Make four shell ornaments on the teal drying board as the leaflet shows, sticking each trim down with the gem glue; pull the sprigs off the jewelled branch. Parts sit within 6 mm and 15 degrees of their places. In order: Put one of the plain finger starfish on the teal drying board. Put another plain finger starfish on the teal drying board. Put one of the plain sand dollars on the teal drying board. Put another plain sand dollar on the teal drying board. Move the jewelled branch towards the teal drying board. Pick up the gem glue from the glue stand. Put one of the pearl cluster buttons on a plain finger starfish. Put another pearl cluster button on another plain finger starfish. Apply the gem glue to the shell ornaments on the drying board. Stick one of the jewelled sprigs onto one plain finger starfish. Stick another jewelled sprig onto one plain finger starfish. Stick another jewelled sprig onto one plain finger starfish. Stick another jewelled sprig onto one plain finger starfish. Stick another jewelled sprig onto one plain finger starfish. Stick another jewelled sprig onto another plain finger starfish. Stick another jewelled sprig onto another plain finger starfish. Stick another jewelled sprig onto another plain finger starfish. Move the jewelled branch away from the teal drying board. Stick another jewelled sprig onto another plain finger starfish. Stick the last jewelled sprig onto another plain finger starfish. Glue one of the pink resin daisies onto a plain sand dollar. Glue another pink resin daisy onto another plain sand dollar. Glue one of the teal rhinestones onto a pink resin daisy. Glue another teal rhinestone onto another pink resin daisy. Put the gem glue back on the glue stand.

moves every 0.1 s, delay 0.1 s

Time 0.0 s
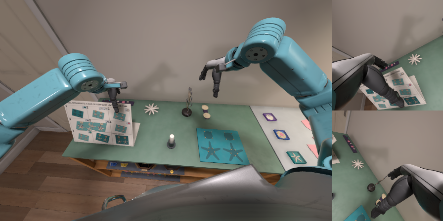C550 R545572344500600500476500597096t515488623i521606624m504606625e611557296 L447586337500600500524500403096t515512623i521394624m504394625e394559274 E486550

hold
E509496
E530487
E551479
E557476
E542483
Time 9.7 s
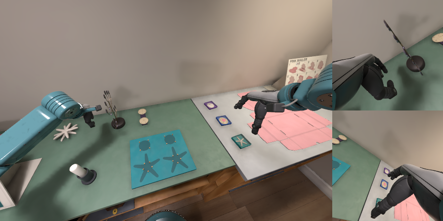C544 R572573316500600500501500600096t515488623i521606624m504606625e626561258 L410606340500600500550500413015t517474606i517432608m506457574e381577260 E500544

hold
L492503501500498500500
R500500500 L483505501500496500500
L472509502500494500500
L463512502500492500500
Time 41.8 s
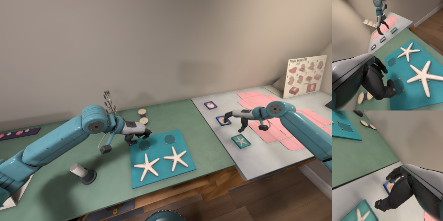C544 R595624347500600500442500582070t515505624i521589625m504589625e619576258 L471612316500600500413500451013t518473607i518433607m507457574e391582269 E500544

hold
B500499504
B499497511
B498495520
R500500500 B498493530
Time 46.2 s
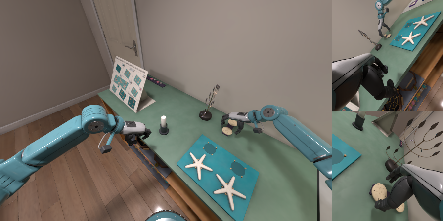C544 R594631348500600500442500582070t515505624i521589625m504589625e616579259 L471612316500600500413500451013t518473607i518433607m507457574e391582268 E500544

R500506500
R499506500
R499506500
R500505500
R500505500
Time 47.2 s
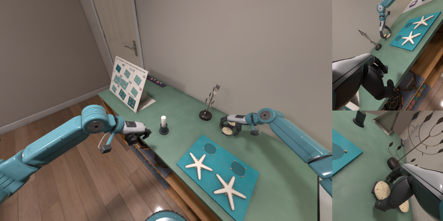C544 R594636348500600500442500582070t515505624i521589625m504589625e614581260 L471612316500600500413500451013t518473607i518433607m507457574e391582268 E500544

R499505500
R499505500
R500505500
R500506500
R500500500
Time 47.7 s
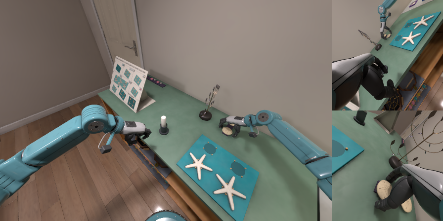C544 R593639349500600500442500582069t515505624i521589625m504589625e613582260 L471612316500600500413500451013t518473607i518433607m507457574e391582268 E500544

hold
hold
hold
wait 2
R501499500t500502500i500498500m500498500
R501498500t500505500i500497500m500499500
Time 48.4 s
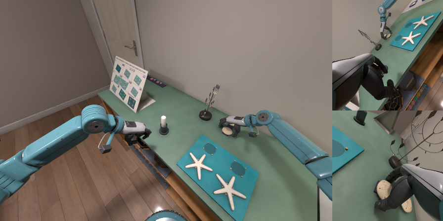C544 R593639348500600500442500582070t515505624i521589625m504589625e614582260 L471612316500600500413500451013t518473607i518433607m507457574e391582268 E500544

Rt500509501i500494501m500497500
R500499500t500510500i500494500m500497500
Rt500504500i500495500m500495500
Rt500503500i500496500m500491500
Rt499500500i500499500m499500500
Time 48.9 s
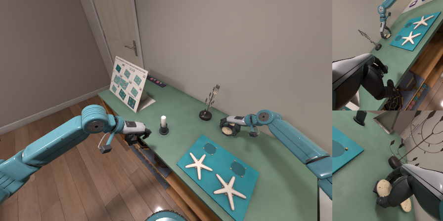C544 R594638348500600500442500582055t515513624i521583625m504584625e614582260 L471612316500600500413500451013t518473607i518433607m507457574e391582268 E500544

Rt500505500i500497500m500501500
Rt500508499i500496500
Rm500499500
Rt501508499i500494499m500497499
Ri500493499
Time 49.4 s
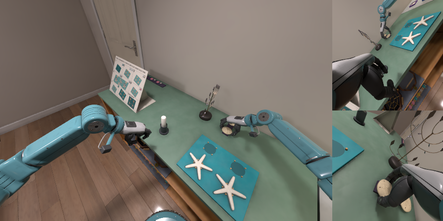C544 R594638348500600500442500582052t515515624i521582625m504583625e614582260 L471612316500600500413500451013t518473607i518433607m507457574e391582268 E500544

hold
Rm500498500
R500499500
R500496500
R500493500
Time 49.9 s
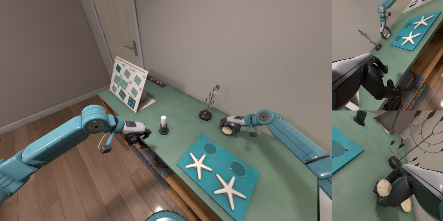C544 R594638348500600500442500582052t515515624i521581625m504582625e614582260 L471612316500600500413500451013t518473607i518433607m507457574e391582268 E500544

R500491500
R498489499
R493486494500499500500
R486485487500497500500
R476487479500495500500
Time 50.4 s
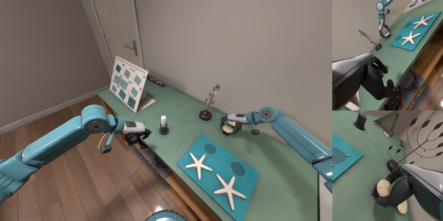C544 R590631346500600500441500580052t515515624i521581625m504582625e617580257 L471612316500600500413500451013t518473607i518433607m507457574e391582268 E500544

R467489472500494500500
R459492466500492500500
R456495463500491500500
R458497465500492500500
R462499469499493501500
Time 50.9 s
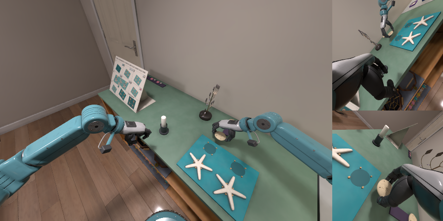C544 R572627330501600501431500572052t515515624i521581625m504582625e620579250 L471612316500600500413500451013t518473607i518433607m507457574e391582268 E500544

R469504474499494501500
R476509480500495500500
R486512488
R495512495499499501500
R499509499
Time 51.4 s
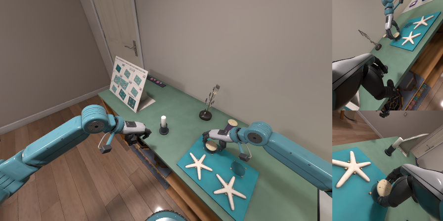C544 R559631320501600501425500567052t515515624i521581625m504582625e620582247 L471612316500600500413500451013t518473607i518433607m507457574e391582268 E500544

R500505500
hold
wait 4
R500501501
R501503501
R501505501
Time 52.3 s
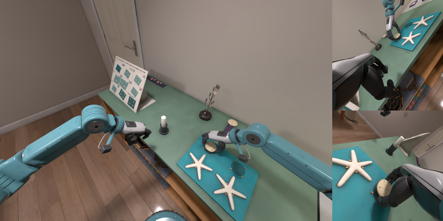C544 R559633320500600500425500567052t515515624i521581625m504582625e619583247 L471612316500600500413500451013t518473607i518433607m507457574e391582268 E500544

R501506501
R501506501
R500506500
R500505500501500499500
R500505500
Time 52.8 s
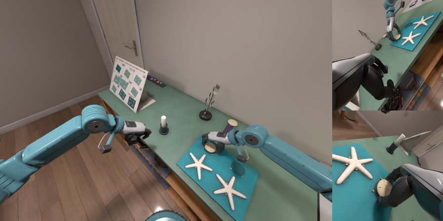C544 R559636320500600500425500567052t515515624i521581625m504582625e618584246 L471612316500600500413500451013t518473607i518433607m507457574e391582268 E500544

R500500500500500500500
hold
hold
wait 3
Ri499494500
Rt501504500i499497500m500499500
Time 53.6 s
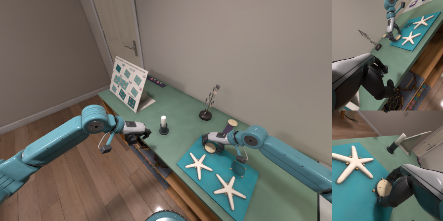C544 R559636320501600500425500566052t515515624i522581625m504582625e618584246 L471612316500600500413500451013t518473607i518433607m507457574e391582268 E500544

Rt500499500i501500500m500501500
Ri500501500
Rt500499500i500502500m500502500
Rt500498500i500502500m500503500
Rt500498500i500503500m500503500
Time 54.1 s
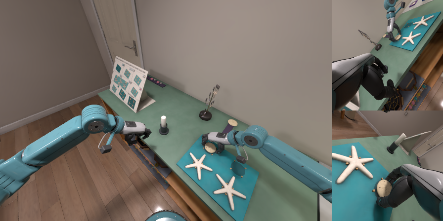C544 R559636320501600500425500566055t515513624i521583625m504583625e618584246 L471612316500600500413500451013t518473607i518433607m507457574e391582268 E500544

Rt500498500
hold
hold
R500491500i500499500
R498482500501501500500
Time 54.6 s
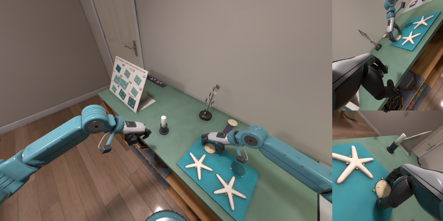C544 R559636320501600500425500566059t515511624i521585625m504586625e618584246 L471612316500600500413500451013t518473607i518433607m507457574e391582268 E500544

R490479500502505501500t500498500m500499500
R480483499504510502500t500496500i500502500m500501500
R472493492505518502500t500494500i500505500m500503500
R472501486506524503500
R496501485504529503500
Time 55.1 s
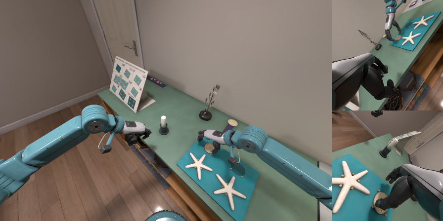C544 R550629318499600507440494580066t515507624i521588625m504587625e617587245 L471612316500600500413500451013t518473607i518433607m507457574e391582268 E500544

R527497488502531503500
R549493492500528502500
R560491495499524501500
R564489497498521500500e524470475
R565489496498519500500e523466476
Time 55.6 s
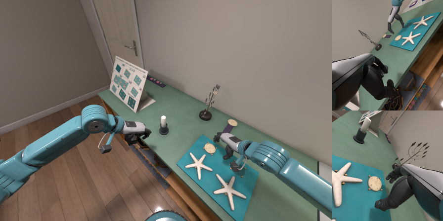C544 R570625313499600510487490599069t515505624i521589625m504589625e619587230 L471612316500600500413500451013t518473607i518433607m507457574e391582268 E500544

R565489494497518500500e520466477
R563490493497518500500
R558492490497518500500
R552494487497517500500
R544496486496514500500
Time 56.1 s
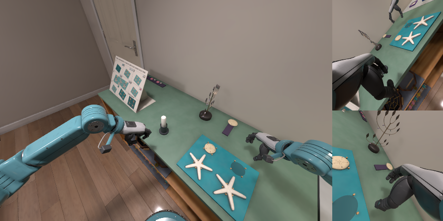C544 R602620308500600505520495598069t515505624i521589625m504589625e628571216 L471612316500600500413500451013t518473607i518433607m507457574e391582268 E500544

R536497486497512500500
R526499487497510500500
R517501489498508500500
R509501493
hold
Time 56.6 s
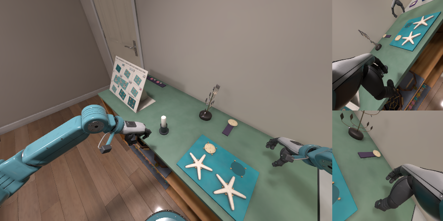C544 R617619302500600501538500592069t515505624i521589625m504589625e625572208 L471612316500600500413500451013t518473607i518433607m507457574e391582268 E500544

hold
hold
B502502499
B507508495
B514517490
B521527484
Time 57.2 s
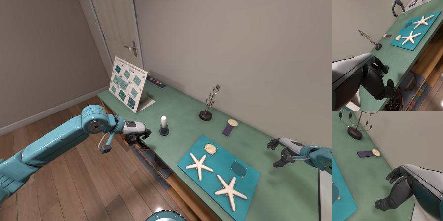C544 R617619301500600501538500592069t515505624i521589625m504589625e625572207 L470612316500600500413500451013t518473607i518433607m507457574e391582268 E500544

B527534480
B532540476
B536544474
B539547472
B540549471
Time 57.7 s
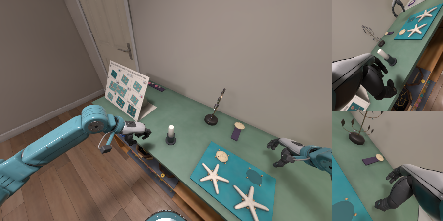C544 R618619301500600501538500592069t515505624i521589625m504589625e628572206 L471612316500600500413500451013t518473607i518433607m507457574e393582265 E500544

B540549471
B538546472
B535542474
B531538477
B526532481
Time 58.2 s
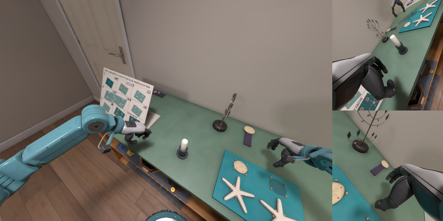C544 R618619301500600500538500592069t515505624i521589625m504589625e625572207 L471612316500600500413500451013t518473607i518433607m507457574e391582268 E500544

B519524485
B512515490
B505507496
hold
hold
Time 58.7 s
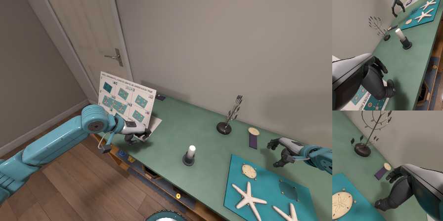C544 R618619301500600500538500592069t515505624i521589625m504589625e625572207 L471612316500600500413500451013t518473607i518433607m507457574e391582268 E500544

hold
hold
hold
hold
R502501507500505500500
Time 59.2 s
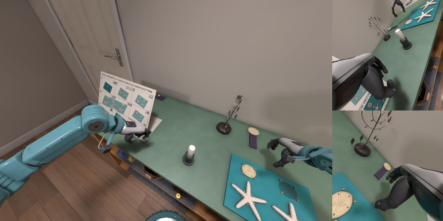C544 R618619301500600500538500592069t515505624i521589625m504589625e625572207 L471612316500600500413500451013t518473607i518433607m507457574e391582268 E500544

R505502515500510500500
R508503523500517500500
R509503529500523500500
R511503532500525500500e505498547
R512503532500525500500
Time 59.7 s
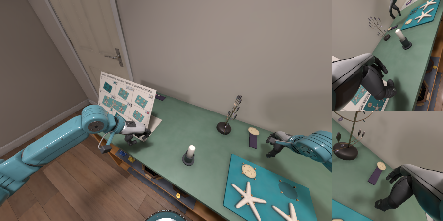C544 R622621314500600500567500574069t515505624i521589625m504589625e628572225 L471612316500600500413500451013t518473607i518433607m507457574e391582268 E500544

R512503533500526500500
R511503536500528500500
R511503539501529499500
R511504540501529499500
R511505538500529500500
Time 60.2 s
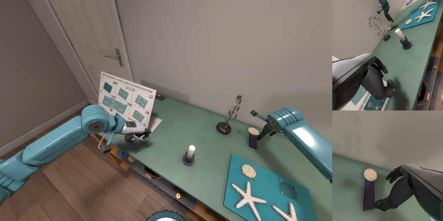C544 R628623331500600500593500536069t515505624i521589625m504589625e619583247 L471612316500600500413500451013t518473607i518433607m507457574e391582268 E500544

R511505536500528500500
R509507531500523499500
R506510524501517499500
R504513514501510499500
R502515506
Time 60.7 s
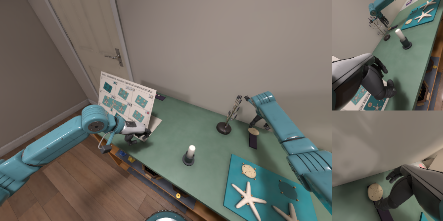C544 R633627347500600499600500493069t515505624i521589625m504589625e601581276 L471612316500600500413500451013t518473607i518433607m507457574e391582268 E500544

R501512502501501500500
R500507501
hold
hold
hold
hold
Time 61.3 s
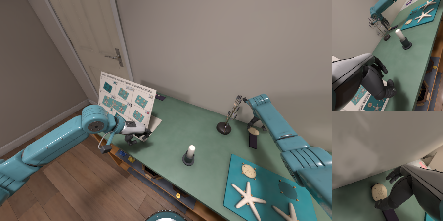C544 R634631348500600500600500492069t515505624i521589625m504589625e599582277 L471612316500600500413500451013t518473607i518433607m507457574e391582268 E500544

hold
R500501500
R500503500
R500505500
R500506500
R500506500
R500505500499500500500
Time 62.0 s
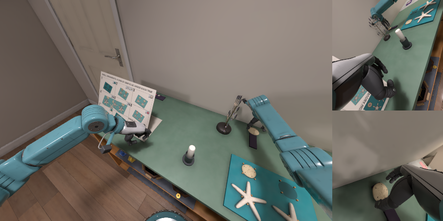C544 R634632348500600500600500492069t515505624i521589625m504589625e599582277 L471612316500600500413500451013t518473607i518433607m507457574e391582268 E500544

R500505500
R499505500
R499506500
R500506500
R500505500
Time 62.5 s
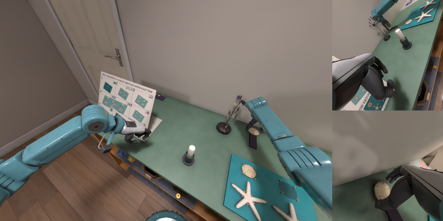C544 R634635348500600499600500492069t515505624i521589625m504589625e598582277 L471612316500600500413500451013t518473607i518433607m507457574e391582268 E500544

R500505500
R500506500
R500505500
R500505500
R500505500
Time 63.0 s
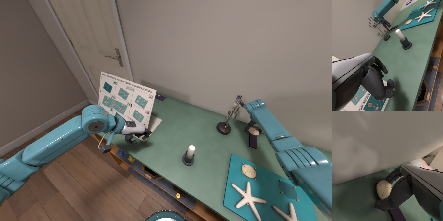C544 R634638348500600499600500492069t515505624i521589625m504589625e597583278 L471612316500600500413500451013t518473607i518433607m507457574e391582268 E500544

R500506500
R500500500m500501501
hold
hold
hold
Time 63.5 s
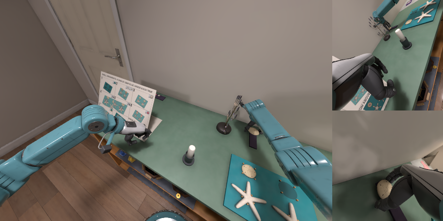C544 R634639348500600499600500492069t515505624i521589625m504589625e597583278 L471612316500600500413500451013t518473607i518433607m507457574e391582268 E500544

Rm501501500
hold
R501500499t500503500i500497500m500499500
R501499500501500500500t500507500i500495500m500498500
R501498500t500508500i500494500m500497500
Rt500508500i500494500m500496500
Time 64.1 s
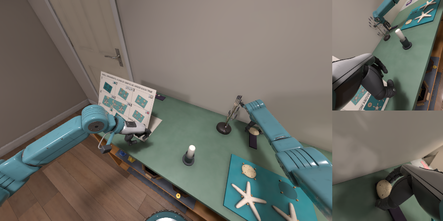C544 R634639348500600500600500492063t515509624i521586625m504588625e597583277 L471612316500600500413500451013t518473607i518433607m507457574e391582268 E500544

Rt500507500i500494500m500495500
Rt500502500
Rt500498500i499500500m500495500
Rm500495500
Rm500495500
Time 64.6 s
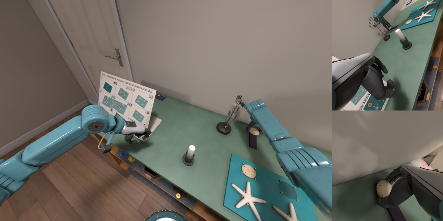C544 R634638348500600500600500492055t515512624i521582625m504581625e597583277 L471612316500600500413500451013t518473607i518433607m507457574e391582268 E500544

Rt500503500i500498500m500501500
Rt500508500i500496500m500501500
Rt500510500i500494500m500500499
Ri500495500m500497499
Ri500494499m500496499
Ri500494500
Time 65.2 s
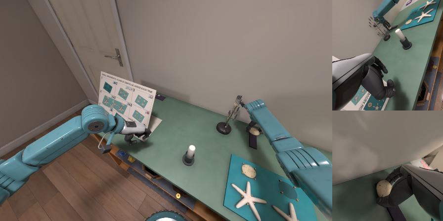C544 R634638348500600500600500492052t515514625i521581625m504581625e597583277 L471612316500600500413500451013t518473607i518433607m507457574e391582268 E500544

Rt500508499
Rm500497500
R500498500
R500494500
R500490500
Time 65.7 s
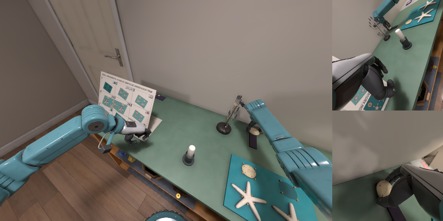C544 R634638348500600500600500492052t515514625i521580626m504580625e598583277 L471612316500600500413500451013t518473607i518433607m507457574e391582268 E500544

R500488500
R500487497498498501500
R500487493494494503500
R501492487490488505500
R502499481486483507500
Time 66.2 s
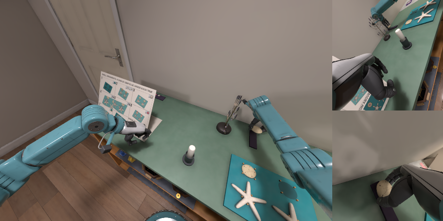C544 R634632346498600496600502496052t515514624i521580626m504580625e600582276 L471612316500600500413500451013t518473607i518433607m507457574e391582268 E500544

R503503476483479508500
R502502475482476509500
R502499473483475510500
R502496473483474511500
R503495473483474510500
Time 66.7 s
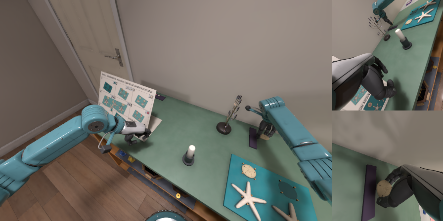C544 R634631331491592462590523536052t515514624i521580626m504580625e610581267 L471612316500600500413500451013t518473607i518433607m507457574e391582268 E500544

R503493473484474510500
R503492473485474511500
R503490474486473511500
R503490475486473511500
R504490475487473512500
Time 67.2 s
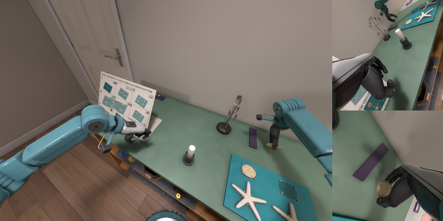C544 R636627317500578437561550561052t515514624i521580626m504580625e616578260 L471612316500600500413500451013t518473607i518433607m507457574e391582268 E500544

R504489476488473512500t502508499
R504490476489472512500e514487486
R504491478489472512500e513486487
R504492478489472512500
R504493479490472513500
